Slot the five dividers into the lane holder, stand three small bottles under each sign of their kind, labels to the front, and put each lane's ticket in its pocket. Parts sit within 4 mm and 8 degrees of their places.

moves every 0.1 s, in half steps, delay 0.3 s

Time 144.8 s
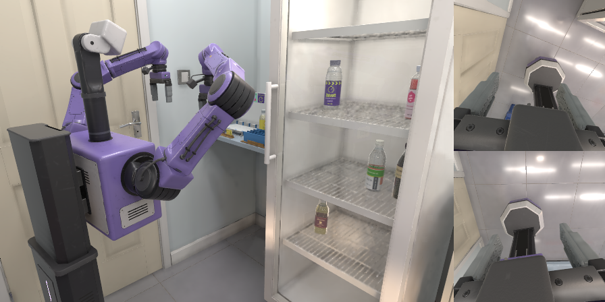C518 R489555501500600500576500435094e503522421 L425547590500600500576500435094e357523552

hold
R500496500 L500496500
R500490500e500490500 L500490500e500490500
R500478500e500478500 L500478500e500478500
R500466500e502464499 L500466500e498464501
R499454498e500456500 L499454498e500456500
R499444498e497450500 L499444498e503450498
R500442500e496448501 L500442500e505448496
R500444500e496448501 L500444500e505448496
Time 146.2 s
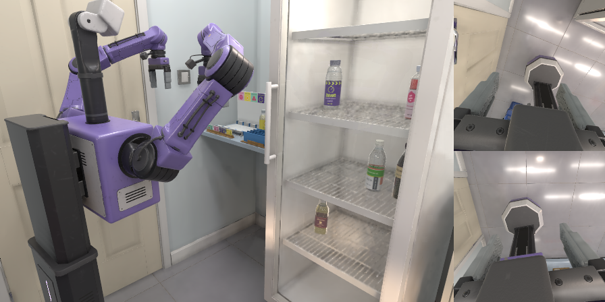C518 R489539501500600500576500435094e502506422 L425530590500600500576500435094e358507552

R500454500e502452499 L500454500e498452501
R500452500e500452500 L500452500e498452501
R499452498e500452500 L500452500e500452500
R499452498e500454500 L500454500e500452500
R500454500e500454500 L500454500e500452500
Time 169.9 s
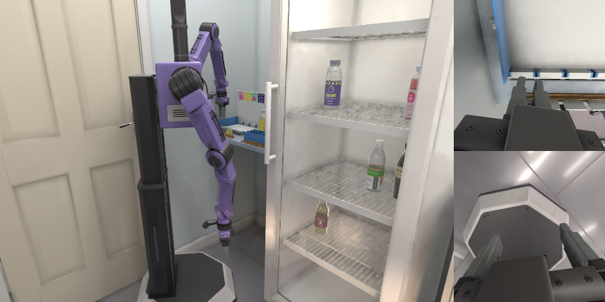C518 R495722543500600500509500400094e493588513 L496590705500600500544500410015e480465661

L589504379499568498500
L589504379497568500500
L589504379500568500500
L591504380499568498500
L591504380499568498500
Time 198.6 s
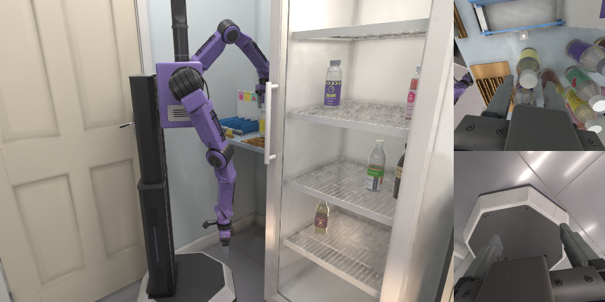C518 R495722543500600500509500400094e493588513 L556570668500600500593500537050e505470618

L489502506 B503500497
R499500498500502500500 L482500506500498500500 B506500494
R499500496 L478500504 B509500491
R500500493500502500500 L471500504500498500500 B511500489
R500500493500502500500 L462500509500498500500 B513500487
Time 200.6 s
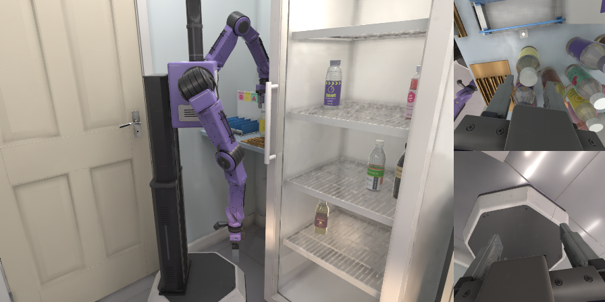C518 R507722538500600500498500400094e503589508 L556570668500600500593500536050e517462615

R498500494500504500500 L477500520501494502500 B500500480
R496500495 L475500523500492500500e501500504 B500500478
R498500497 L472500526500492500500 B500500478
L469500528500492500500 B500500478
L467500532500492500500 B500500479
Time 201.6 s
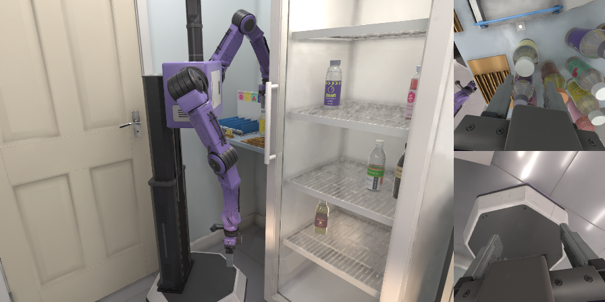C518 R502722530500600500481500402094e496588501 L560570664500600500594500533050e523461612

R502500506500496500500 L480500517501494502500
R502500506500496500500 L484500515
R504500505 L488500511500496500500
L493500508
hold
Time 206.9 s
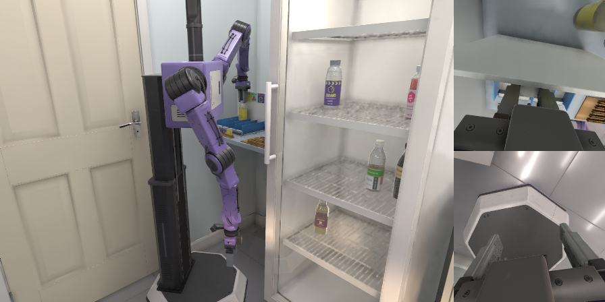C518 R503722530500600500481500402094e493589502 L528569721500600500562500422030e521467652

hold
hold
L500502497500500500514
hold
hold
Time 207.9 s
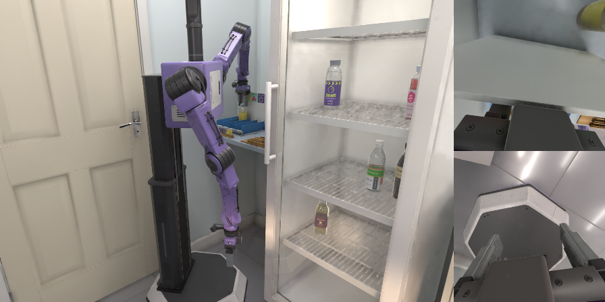C518 R503722530500600500481500402094e493589502 L528575721501600500562500422044e522469654

L541478415500528500500e507470430
L555490389500538500500e506470418
L563498376498544501500
L563502371498546501500
L563504371498548501500
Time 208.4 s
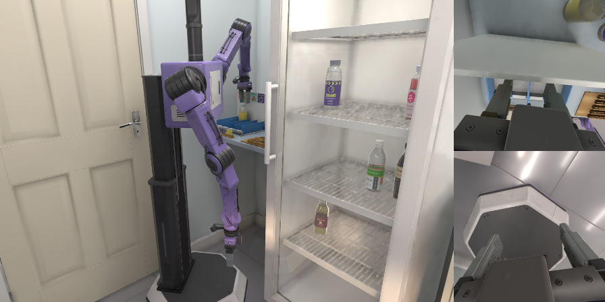C518 R503722530500600500481500402094e493589502 L532569714501600500554500416050e522464646

L563504371500546500500
L563504371500546500500
L563502371499546498500e490490426
L562502372497546500500e489494431
L561502377497544500500
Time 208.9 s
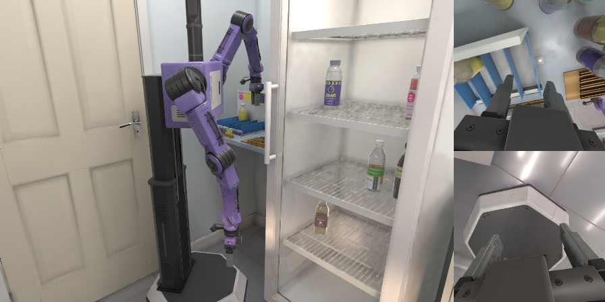C518 R503722530500600500481500402094e494589501 L546569685500600500521500402050e521459626

L553504393497538500500
L540502420499530498500
L526500451499518498500
L512500476
hold
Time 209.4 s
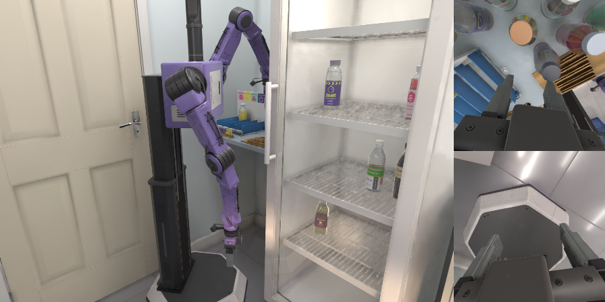C518 R503722530500600500481500402094e493589502 L559569659500600501489500401050e519458610

hold
hold
L500512500
L500524500
L498534501
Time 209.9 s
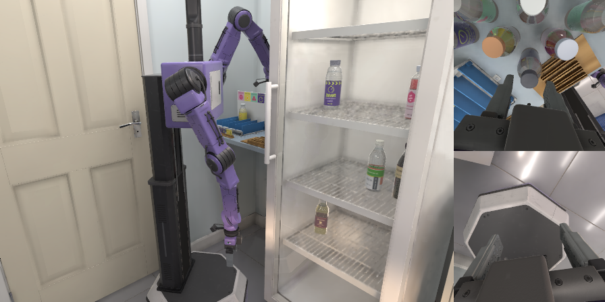C518 R503722530500600500481500402094e493589502 L563570650500600500479500402050e518457608

L498530501
L498520501
L499508498500500500460
L499502498500500500460
L499500498500500500464
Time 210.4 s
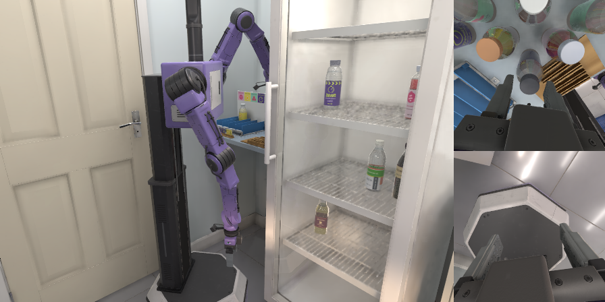C518 R503722530500600500481500402094e493589502 L563575650500600500479500402050e521459610

hold
L500496500
L500480503
L495460514500494500500
L483446545500476500500e480490490
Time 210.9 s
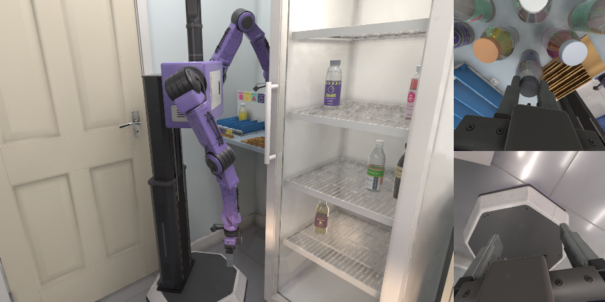C518 R503722530500600500481500402094e493589502 L563576650500600500479500402030e522459611

L472440580500454500500
L462442613500438500500
L458448631500430500500
L454450639502426499500
L453452637503426500500
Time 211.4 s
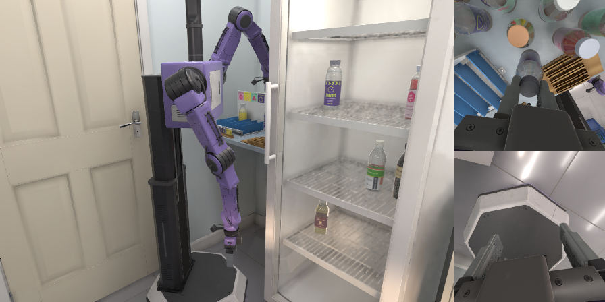C518 R503722530500600500481500402094e493589502 L560568657500600500492500400030e519457610

L456458625503430500500e525514554
L461472609501438502500
L473498575501458502500
L485520541502478499500
L495522514502492499500
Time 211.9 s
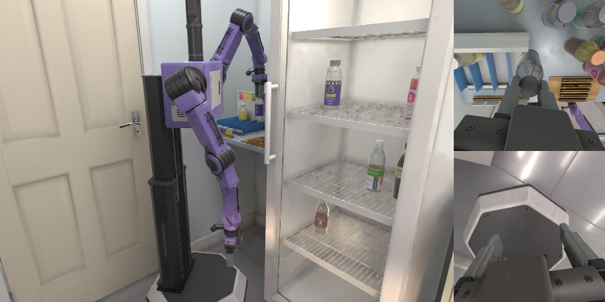C518 R503722530500600500481500402094e493589502 L549556690500600499551499414030e521458622

L498510501
hold
hold
hold
L503502500
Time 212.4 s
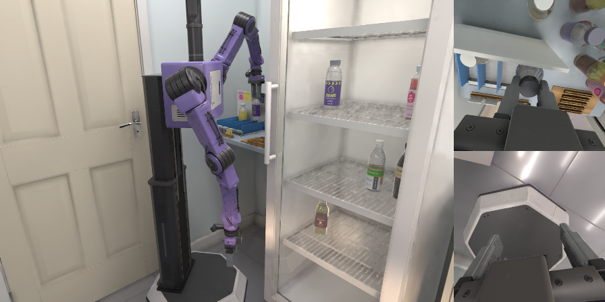C518 R503722530500600500481500402094e493588502 L547558697500600500564500423030e524460629

L503508500501500502500
L503520500
L502532499
L500546500
L500554500
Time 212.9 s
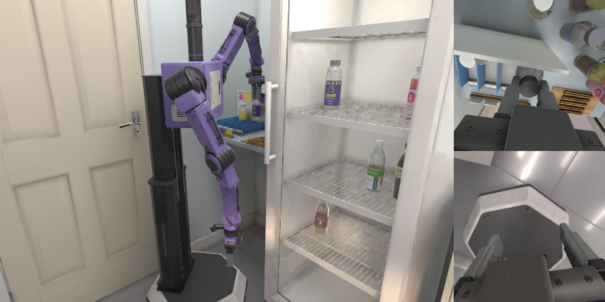C518 R503722530500600500481500402094e493588502 L547560698500600500564500423030e525461629

L500552500
L499544498
L499530498
L499518498e510510507
L499508498
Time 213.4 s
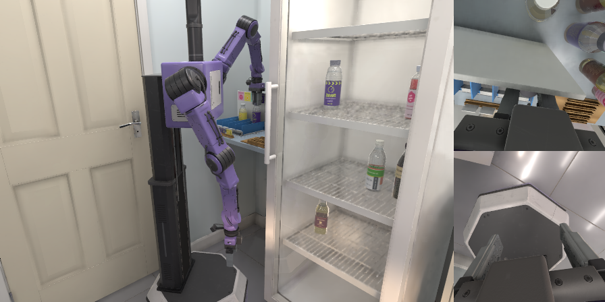C518 R503722530500600500481500402094e493589502 L548571698499600500563501423030e528464633

hold
hold
hold
L500502500500500500514
hold
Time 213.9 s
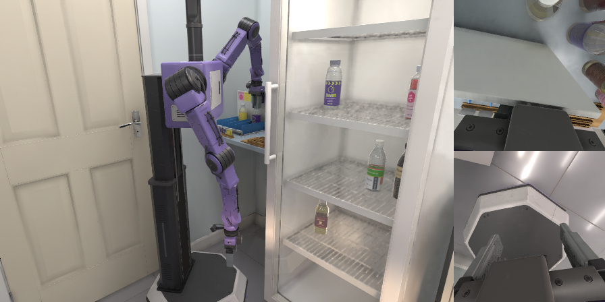C518 R503722530500600500481500402094e493588502 L547574698500600501564501423030e530466635

hold
hold
L500496500500500500506
L500478497
L507458490500502500500
L532450466500508500500
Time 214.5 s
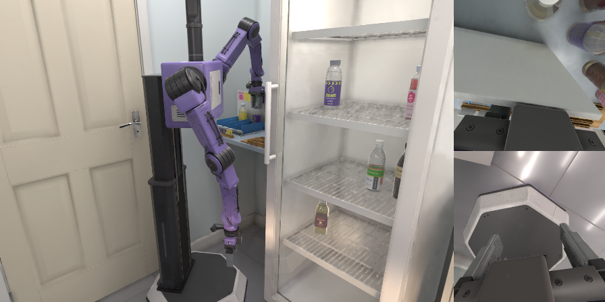C518 R503722530500600500481500402094e493589502 L547575698500600501564501423044e530466635

L560456440500516500500
L587476423500522500500
L604494418497524500500e519510448
L616506428497526500500
L624510445497528500500
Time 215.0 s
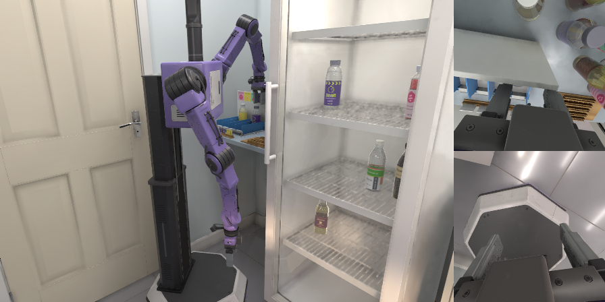C518 R503722530500600500481500402094e493588502 L552567693500600501560501420050e528463628

L627510463499526498500
L621510475499524498500
L596514486499518498500
L567514493500512500500
L533512498
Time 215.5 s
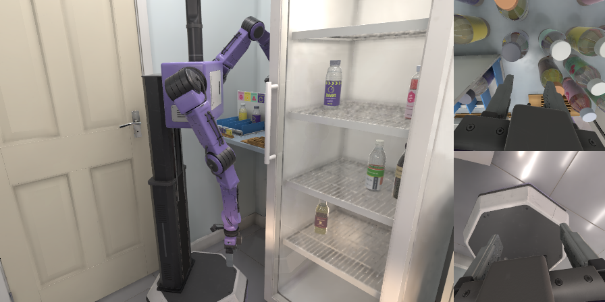C518 R503722530500600500481500402094e494589501 L576567678499600500544500410050e535468621

L513504500500502497500
hold
hold
L500500500500500500500
hold
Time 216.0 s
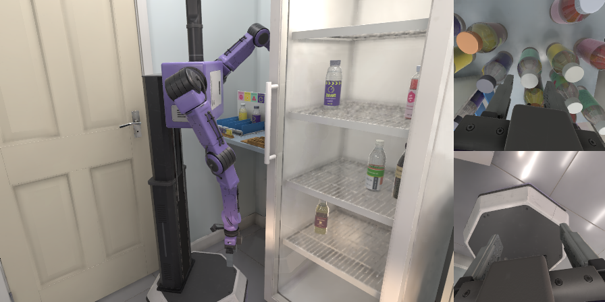C518 R503722530500600500481500402094e494589501 L593570675499600500534500406050e541474624

hold
L498512501e508508497
L497526500
L499534498
L499532498
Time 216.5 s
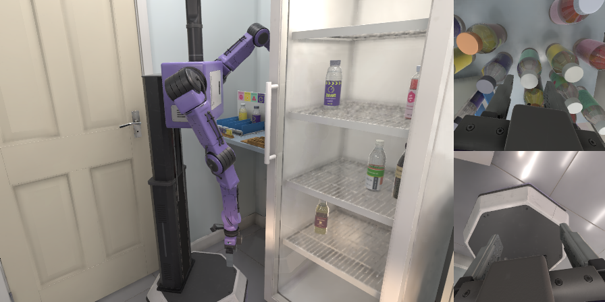C518 R503722530500600500481500402094e494589501 L593570675500600500534500406050e541474624

L499520498
L497508500500500500460
L499500498500500500460
L500498500500500500464
hold
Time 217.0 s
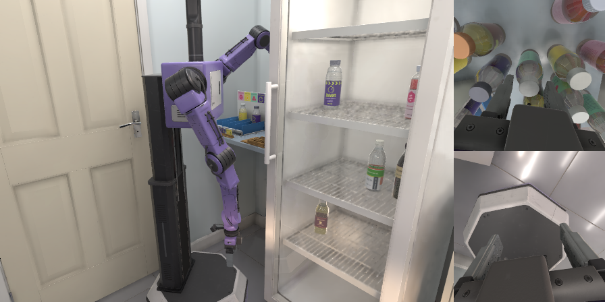C518 R503722530500600500481500402094e494589501 L593576675500600500534500406050e543477624

L500494500
L500474500
L499446498
L499404498
L499372498e461456481
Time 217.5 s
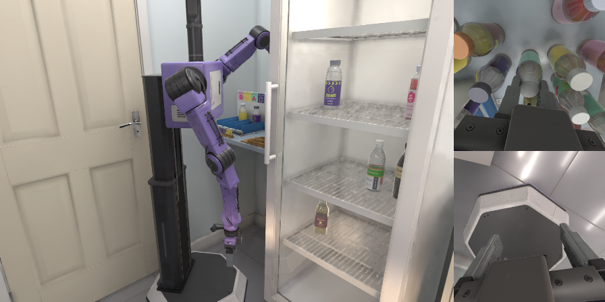C518 R503722530500600500481500402094e494589501 L593576675500600500534500406029e543477625

L499354498e458456484
L498356501e459462488
L492382503
L477410510500496500500
L441444524500490500500
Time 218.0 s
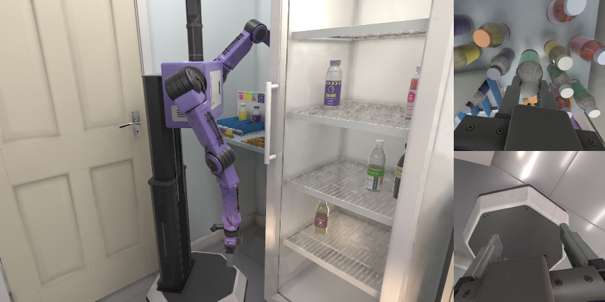C518 R503722530500600500481500402094e493588502 L593554675500600500534500406029e536469622

L403466537500484500500
L373482547500482500500e443464490
L361488551500480500500e449470488
L360490557500478500500e468482484
L363492560501478502500e491494484
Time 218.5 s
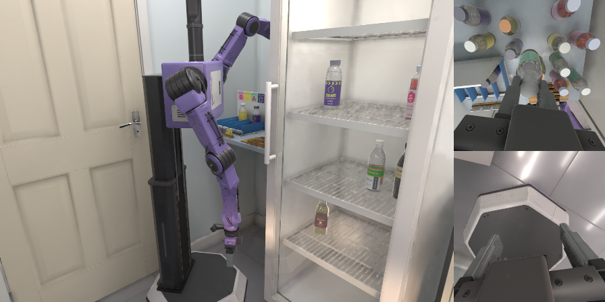C518 R503722530500600500481500402094e493589502 L587536678500600500537500407029e526461621

L372490573501478502500e498498504
L380494584501478502500e506504528
L402502593500480500500e517512552
L425516590501482502500
L459544563
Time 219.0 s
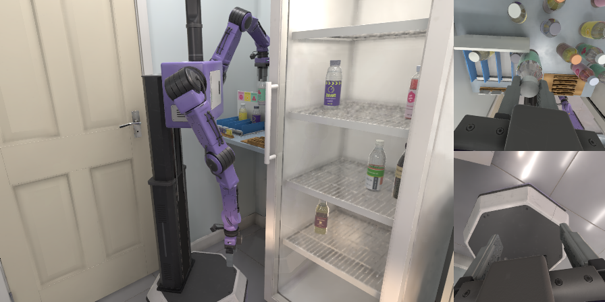C518 R503722530500600500481500402094e493588502 L552533693500600500554500416029e519457619

L484570532501494502500
L498590507
L502594499e529524526
L499584498
L499566498
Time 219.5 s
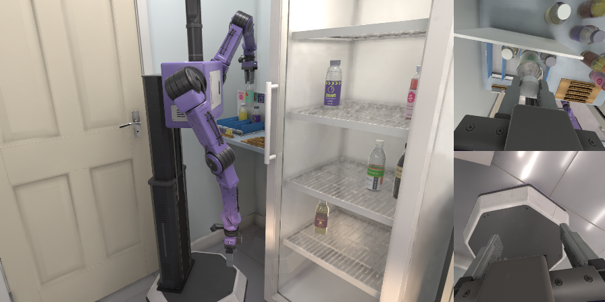C518 R503722530500600500481500402094e493589502 L537540709500600500563500423029e522460630

L498536501
L499514498
hold
hold
hold
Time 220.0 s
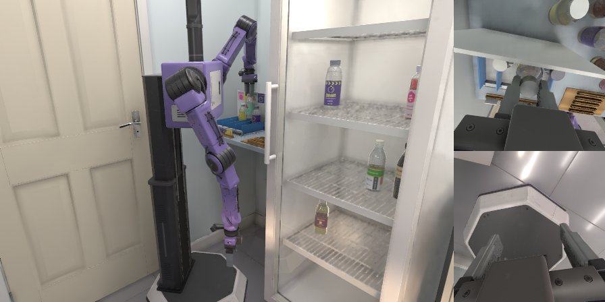C518 R503722530500600500481500402094e494589501 L537558709500600500563500423029e527464635

L500502500
L500506500498502501500
L502518499
L502532499
L500546500
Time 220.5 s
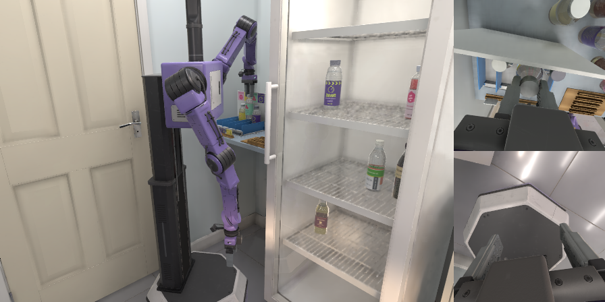C518 R503722530500600500481500402094e494589501 L537558709500600500563500423029e527464636

L500554500
L500552500
L500544500
L499530498
L499518498e509510506
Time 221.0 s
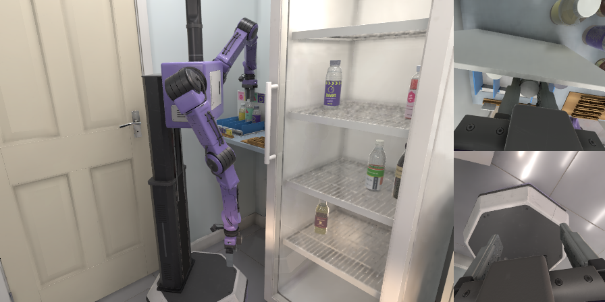C518 R503722530500600500481500402094e494589501 L538567709499600499563500422029e529467639

L499508498
hold
hold
L499500498502500499515
hold
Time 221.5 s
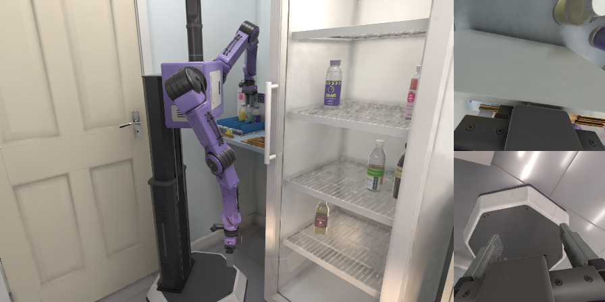C518 R503722530500600500481500402094e494589501 L537574709499600499563500422029e531470642

L500500500500500500500
hold
L502496499500500500506
L500482497
L504464489500504500500
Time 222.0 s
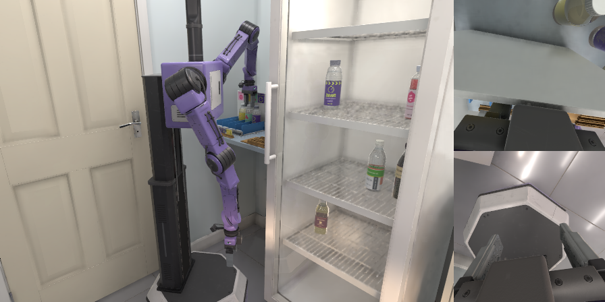C518 R503722530500600500481500402094e494589501 L537574709500600500563500422044e531469642

L517462462500522500500
L536472431500542500500
L554486398500560500500
L564496378500572500500e488474417
L568502367500578500500e487478415
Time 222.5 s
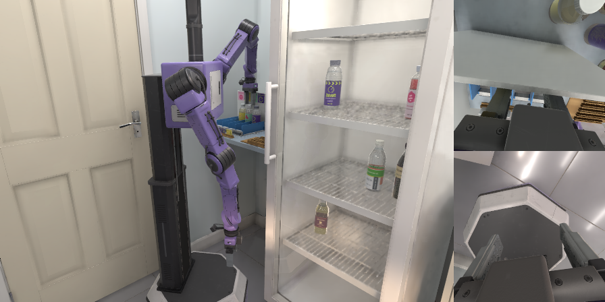C518 R503722530500600500481500402094e494589501 L539570707500600500559500419050e529467639

L569504364498580501500e483482420
L570504366498580501500e477486430
L570502366497580500500e475490436
L570502366499580498500
L569502364499578498500
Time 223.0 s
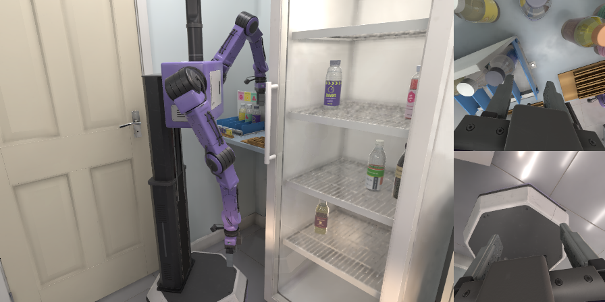C518 R503722530500600500481500402094e493588502 L553568680500600501508501400050e526461620

L567502368497576500500
L563502381497570500500
L550502406497556500500e499504476
L535502434499540498500
L520502463497522500500
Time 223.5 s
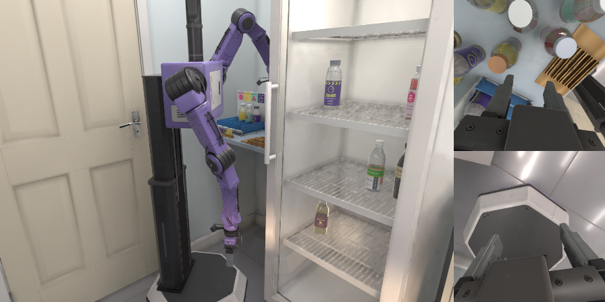C518 R503722530500600500481500402094e494589501 L568569650500600501448501415050e521460606

hold
hold
hold
L500512503
L498524501
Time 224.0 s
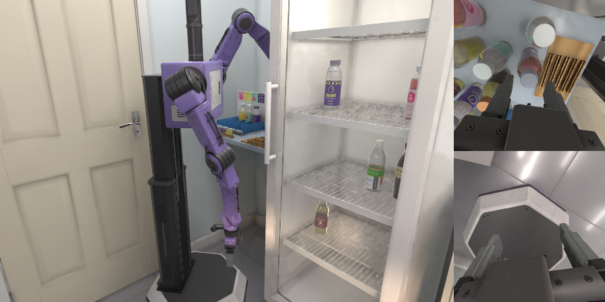C518 R503722530500600500481500402094e493589502 L576570635499600500425500434050e521460602

L498534501
L498532501
L498520501
L498508501502500499460
L499500498502500499460
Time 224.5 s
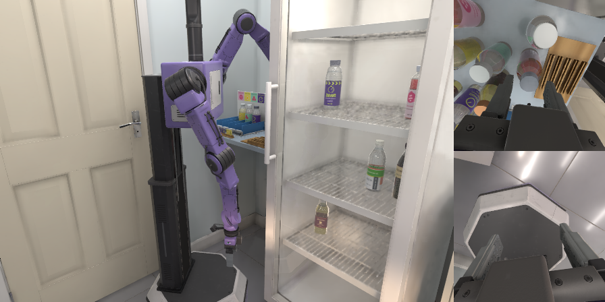C518 R503722530500600500481500402094e493589502 L576573636499600500425499434050e523461604

L499500498500500500460
L500500500500500500490
L498496504500498500490
L488486514500494500490
L473470527500486500500
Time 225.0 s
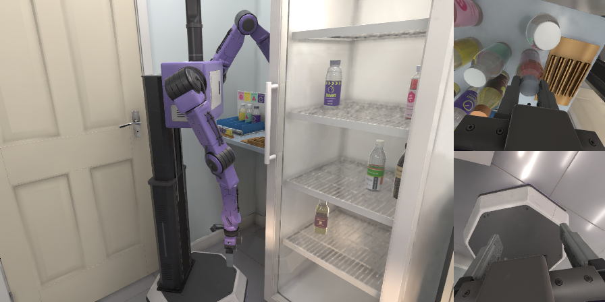C518 R503722530500600500481500402094e493589502 L576576636500600500425500434030e525462604

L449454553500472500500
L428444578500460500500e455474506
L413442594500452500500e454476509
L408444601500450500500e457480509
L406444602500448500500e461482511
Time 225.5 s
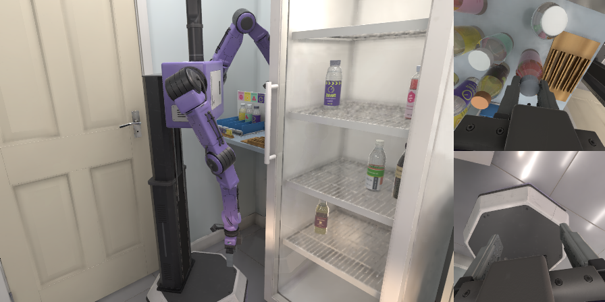C518 R503722530500600500481500402094e493589502 L571572641500600500431500428030e521459605

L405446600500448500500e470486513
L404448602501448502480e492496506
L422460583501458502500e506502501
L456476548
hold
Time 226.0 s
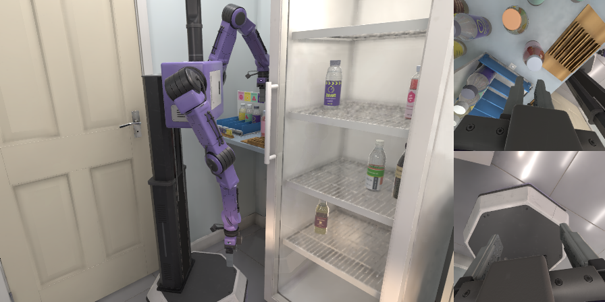C518 R503722530500600500481500402094e493589502 L553560661501600499461500408020e511454608

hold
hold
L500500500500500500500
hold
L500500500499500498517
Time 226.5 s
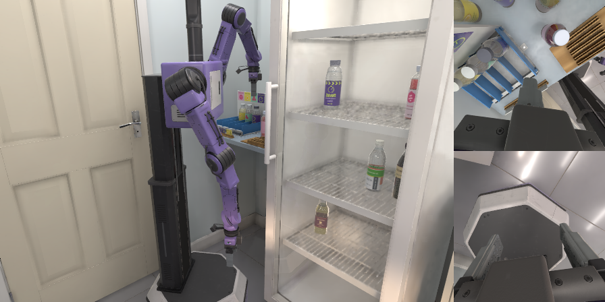C518 R503722530500600500481500402094e493589502 L541553674501600500482500402000e511455608

L507508492500506500500
L517518480500512500524
L534536462501524502500
L549550449500534500517
L557560440500542500500
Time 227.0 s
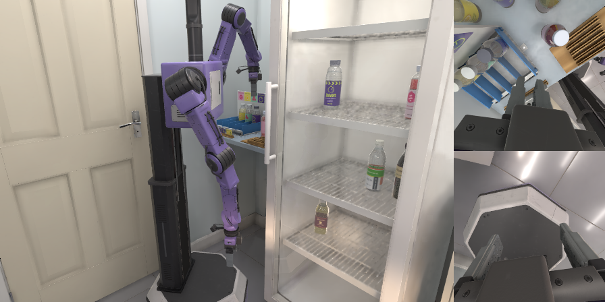C518 R503722530500600500481500402094e493589501 L541554673501600499481500402017e511454608

L559560439500542500500
L547550450500534500500e529512499
L535536464502524499500
L520520480502514499500
hold
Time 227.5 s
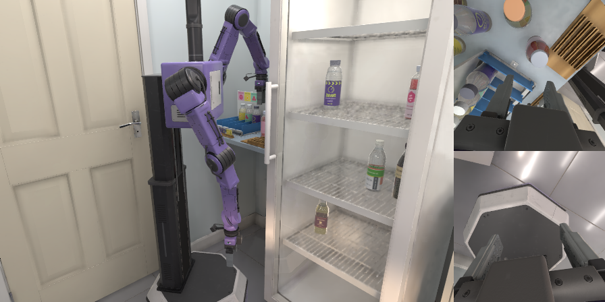C518 R503722530500600500481500402094e493589501 L552565662500600500456500410050e515456609

hold
hold
hold
L500512500
L498524501
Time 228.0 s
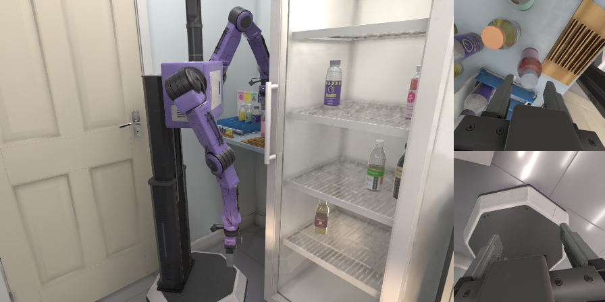C518 R503722530500600500481500402094e493589502 L557570657500600501446501416050e519458608

L498532501
L498530501
L500520500
L499510498499500498460
L499502498499500498460
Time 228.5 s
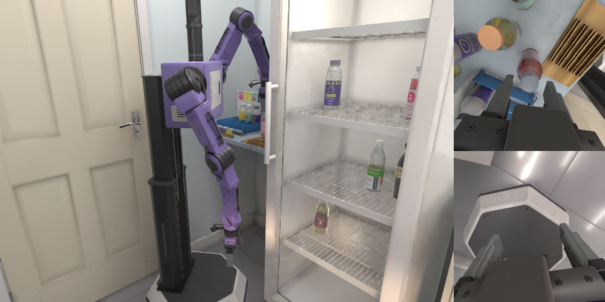C518 R503722530500600500481500402094e493589502 L556573658500600500446500416050e521458610

L499500498500500500460
L500498500500500500490
L500494500498500501490
L500474500498500501490
L498452501
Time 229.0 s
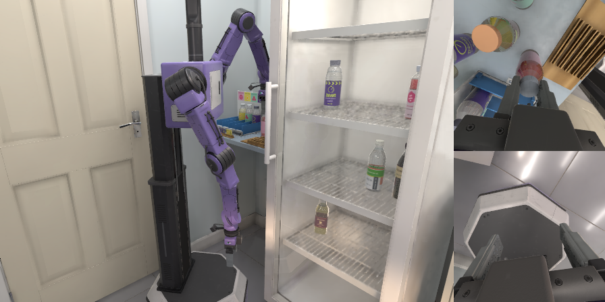C518 R503722530500600500481500402094e493589502 L556576657501600500446500416030e522459612

L492434506502496499500
L481428514502492499500e459486471
L453436537500478500500e461486481
L424450562500464500500e469488498
L401462581500454500500e483492508
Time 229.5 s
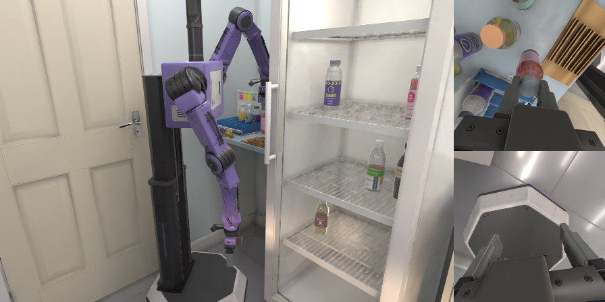C518 R503722530500600500481500402094e493589502 L556569658500600500447500415030e518457609

L391468591500450500500e506502508
L386468592500448500500e528510511
L388468591501446502500e541514522
L389466592501446502500e540512540
L392466596501446502500e528508561
